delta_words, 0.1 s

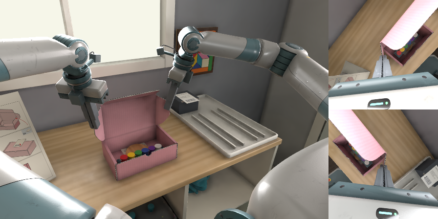R 19 365 745, -26 96 12, 30 -4 95, 2. L -219 364 603, 2 96 29, 98 4 -20, 2. Base. Camera 534, 1 46 89, 100 -1 0

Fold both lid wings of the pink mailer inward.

R left 4 down 2 near 12 cw 13 tipleft 1 close 2 L right 12 down 2 near 1 ccw 13 tipright 1 close 2 B500500500
